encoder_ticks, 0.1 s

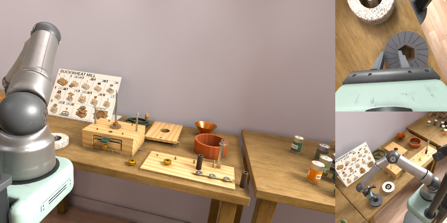R joints -23 55 34 91 -37 70 5, 405 326 27, -16 -37 -91, -92 40 0, 37. Torso joints 517. Base. Camera -475 -470 499, 94 16 -30, 20 -98 10
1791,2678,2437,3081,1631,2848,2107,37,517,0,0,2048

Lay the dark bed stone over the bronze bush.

1791,2678,2437,3081,1630,2847,2108,0,517,0,0,2048
